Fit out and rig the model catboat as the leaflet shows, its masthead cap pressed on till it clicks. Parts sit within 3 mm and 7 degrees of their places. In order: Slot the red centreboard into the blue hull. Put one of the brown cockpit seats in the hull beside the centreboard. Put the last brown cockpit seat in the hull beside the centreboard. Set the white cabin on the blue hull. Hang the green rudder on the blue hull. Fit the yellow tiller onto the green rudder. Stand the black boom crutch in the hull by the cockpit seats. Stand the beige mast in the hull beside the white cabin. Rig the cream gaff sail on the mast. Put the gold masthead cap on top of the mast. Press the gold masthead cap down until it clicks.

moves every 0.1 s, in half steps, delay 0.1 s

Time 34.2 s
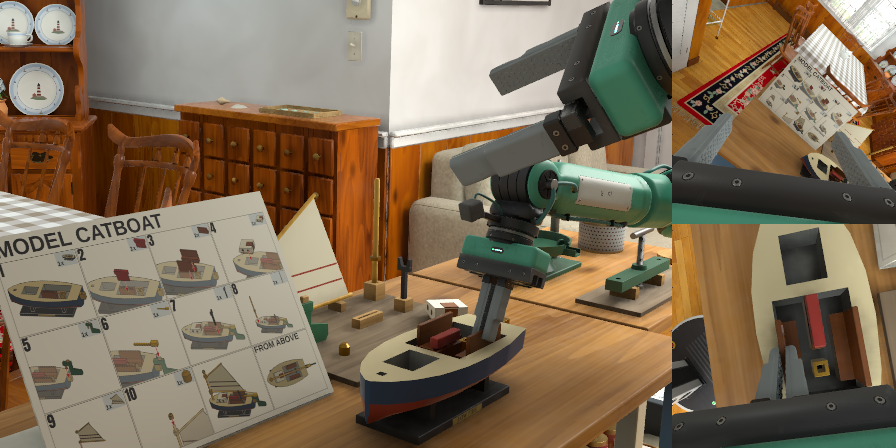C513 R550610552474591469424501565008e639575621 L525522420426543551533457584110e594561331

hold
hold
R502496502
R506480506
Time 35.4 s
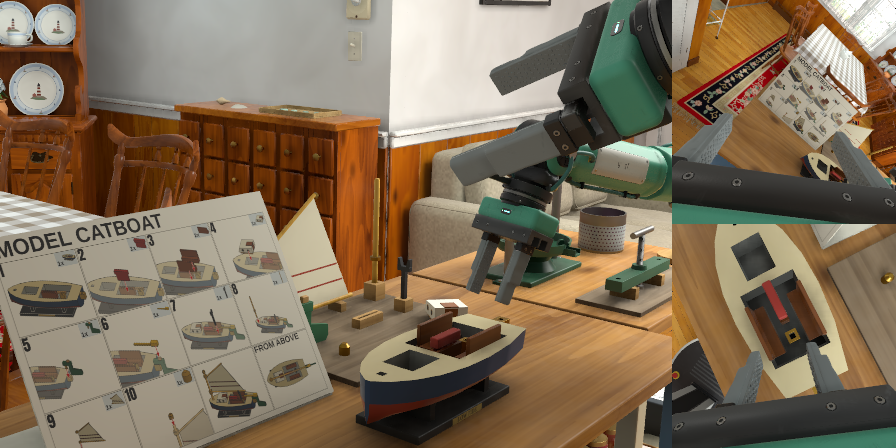C513 R552599566464591480452500588063e647566627 L525522420426543551533457584110e594561331

R499510546500538500515
R499510544500538500500
R499510544500538500500
R497508544500540502500
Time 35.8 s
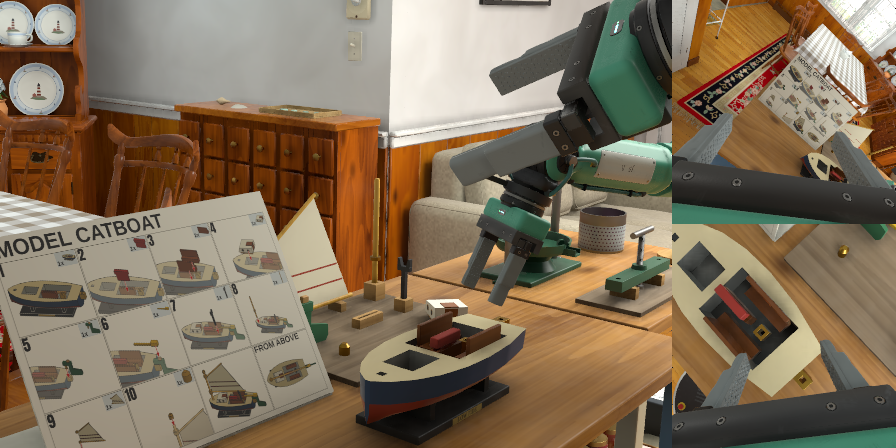C513 R552601574461591489475501597078e651565628 L525522420426543551533457584110e594561331

R497508542502538500500
R499508542502538500500
R499508540500538500500
R499508540500538500500
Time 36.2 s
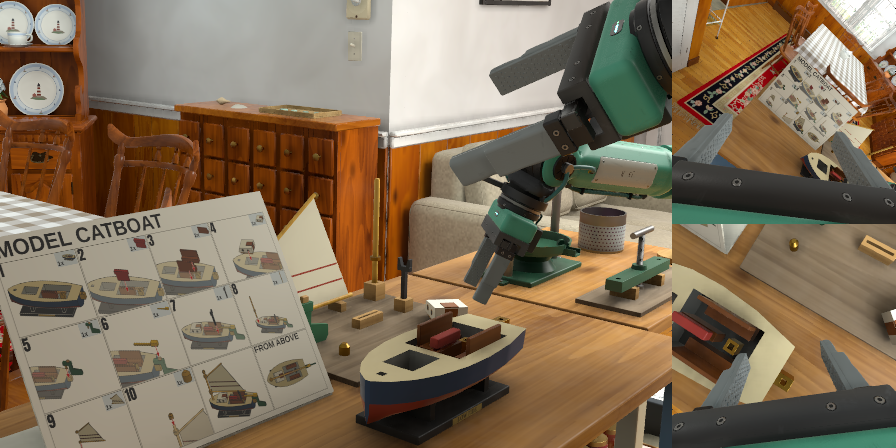C513 R551603583459591501503500600078e653565628 L524522420426543551533457584110e594561331

R497508540500538500500
R499508542500540500500
R499506542502538500500
R499506540502538500500
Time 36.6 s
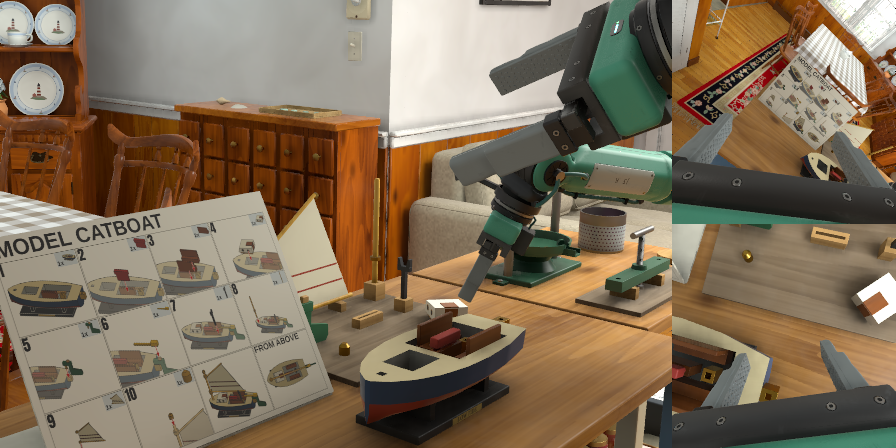C513 R550605592461591512531500595078e654567627 L525522420426543551533457584110e594561331

R499504540500538502500
R499504540500538502500
R501502542502538500500
R499502542502538500500
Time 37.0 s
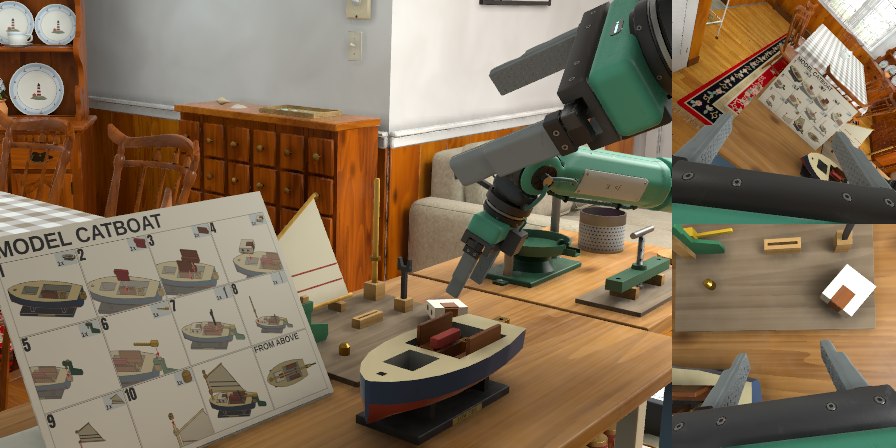C513 R550606602467591524559500581078e652571625 L525522420426543551533457584110e594561331

R499502542500538500500
R499502544500538500500
R499500544500538500500
R499500544500538500500e480498499
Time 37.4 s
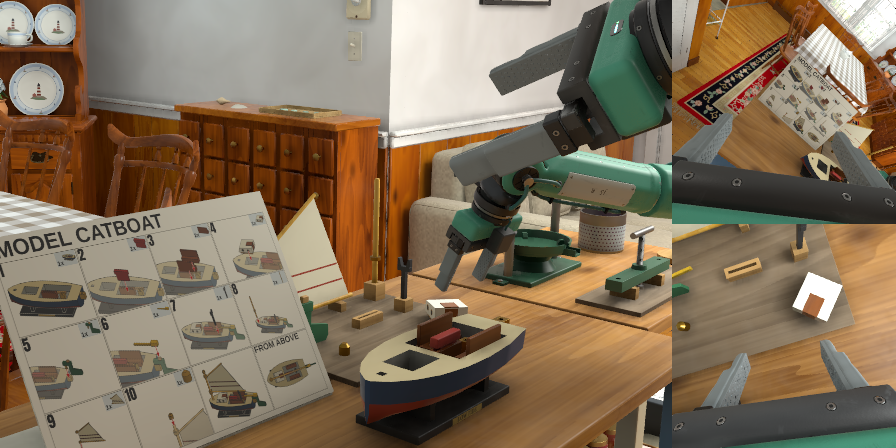C513 R549607610474591532577500564078e650573623 L525522420426543551533457584110e594561331

R499500546500540500500e479486508
R500500548502538500500e479476514
R502504548500538500500e479480510
R500510550500538500500e479478512
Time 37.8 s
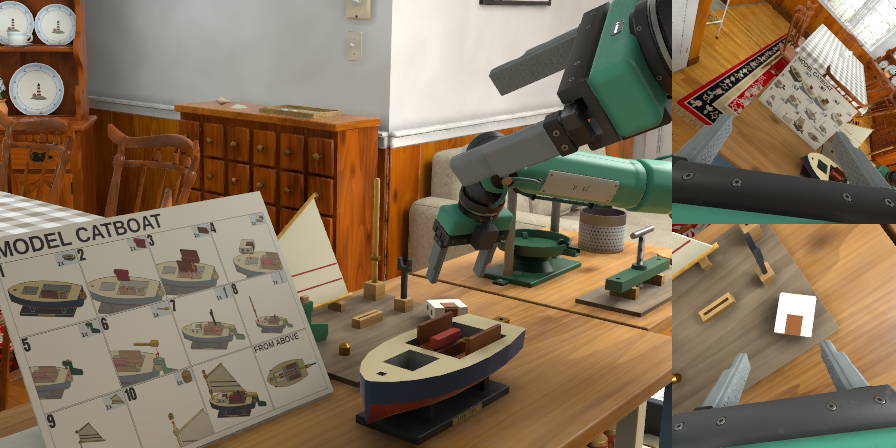C513 R549607620484591538591499540078e646571624 L525522420426543551533457584110e595561331

R500516550500536500500e478486506
R499524540500530500500e484502497
R502530524500522500500
R503522512
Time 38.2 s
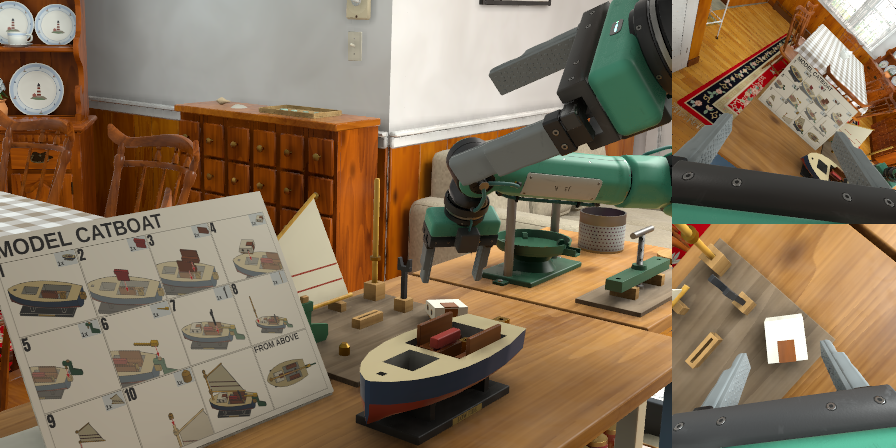C513 R548612629494591540599499517078e643568626 L525522420426543551533457584110e595561331

hold
hold
hold
hold
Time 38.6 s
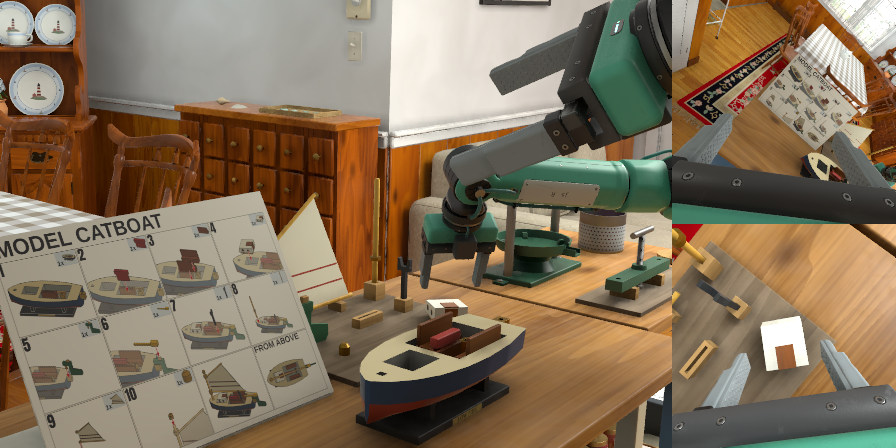C513 R548614630495591541599499514078e642570625 L525522420426543551533457584110e595561331

hold
R500498498
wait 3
R501524508
R499548516
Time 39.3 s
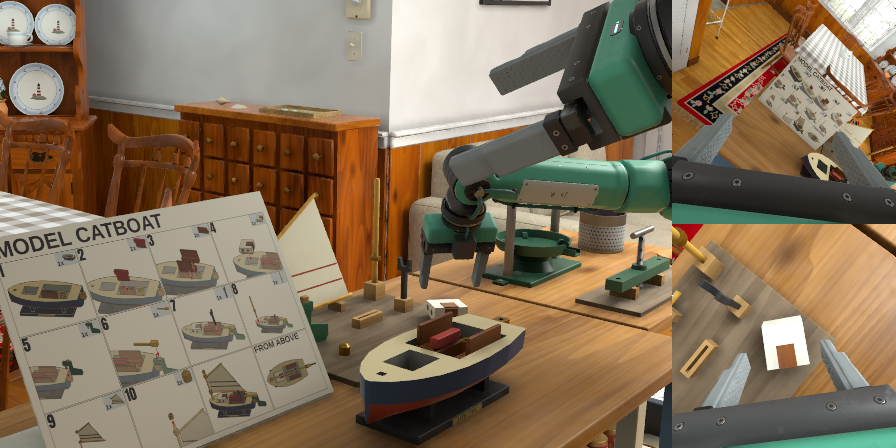C513 R548614630495591541599499514078e642570625 L525522420426543551533457584110e595561331

R501554518500502500500
R501542516
R501526510
R500512504
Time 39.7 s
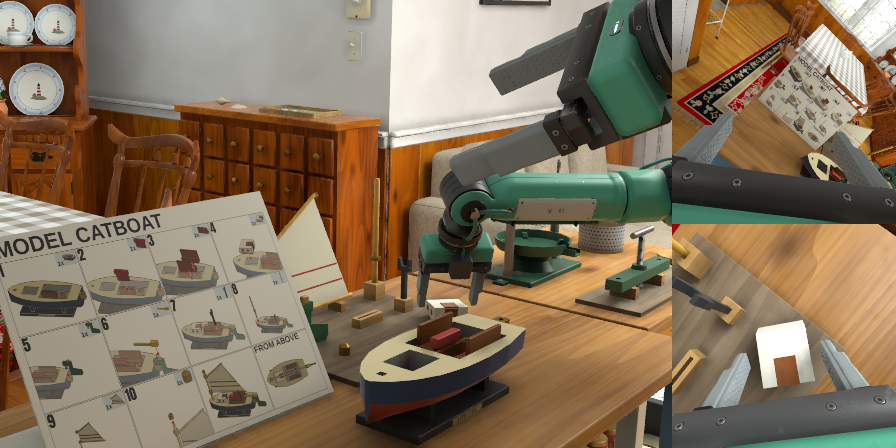C513 R548624633496591541599499514078e643572623 L524522420426543551533457584110e595561331

R502504500
R502500500
hold
R502498500500500500460
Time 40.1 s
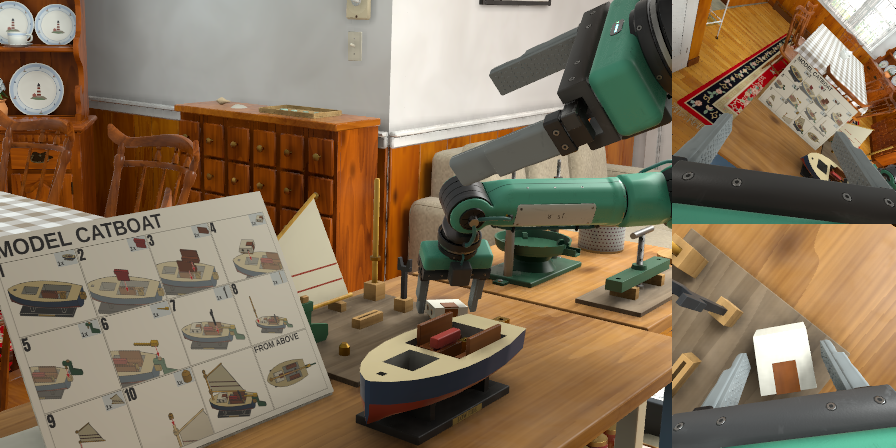C513 R548626634495591541599499514078e643573623 L525522420426543551533457584110e595561331

R502498500500500500460
R502498500500500500460
R502498500500500500490
R502498500500500500490
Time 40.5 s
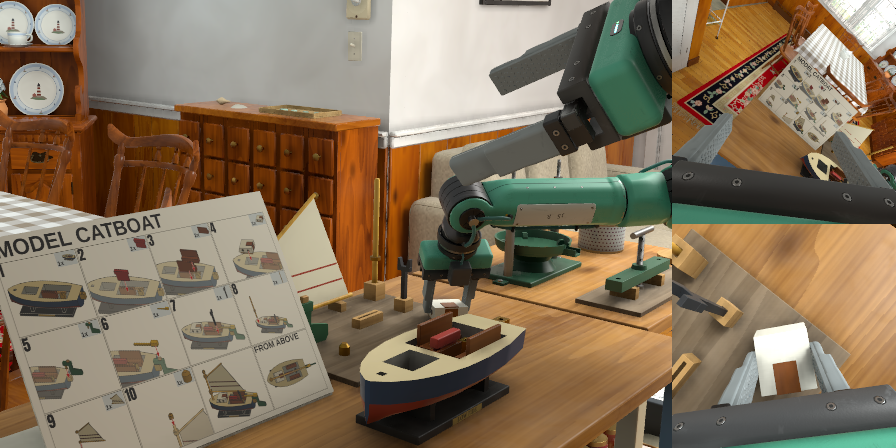C513 R548626634496591541599499514055e643573623 L525522420426543551533457584110e595561331

R502498500500500500490
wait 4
R500480496500496500500
R497462488500490500500
R488450473500478502500
R483450457500470502500
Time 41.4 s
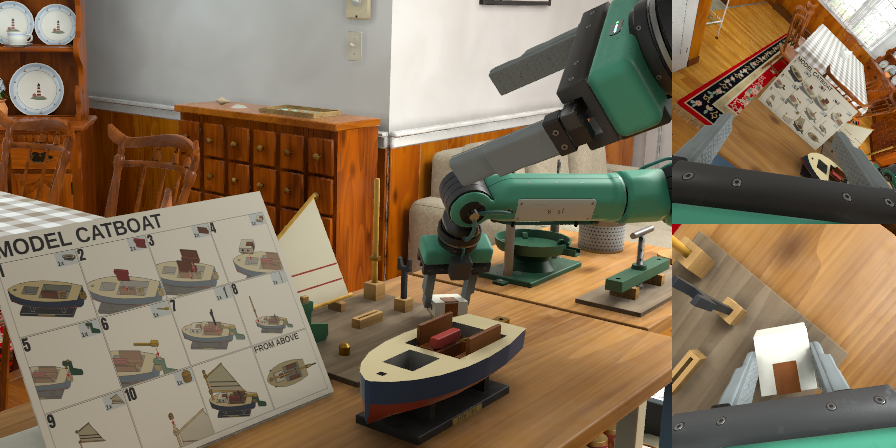C513 R547621632494591540598499519055e643571624 L525522420426543551533457584110e595561331

R478454447500464500500
R478460444500462500500
R478466444500462500500
R478468444500462500500
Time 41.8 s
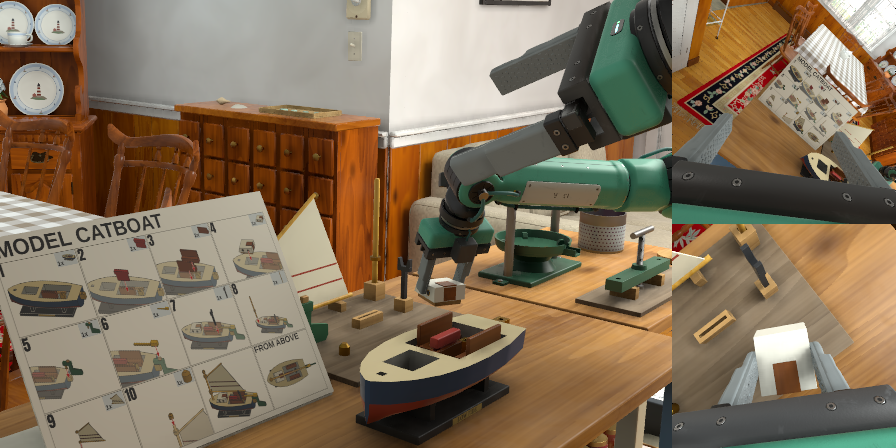C513 R543613623484591538591499540055e641569625 L525522420426543551533457584110e595561331

R480470445500462500500
R482472447500462502500
R484476447500462500500
R484478447500462500500
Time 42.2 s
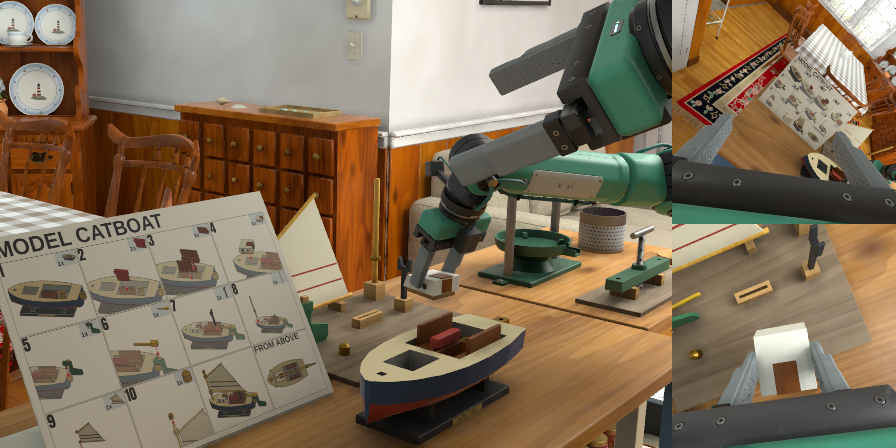C513 R538606610473591532574499567055e638567626 L524522420426543551533457584110e595561331

R484478447498464500500
R484478447498462500500
R486480449500462502500
R486480449500462502500
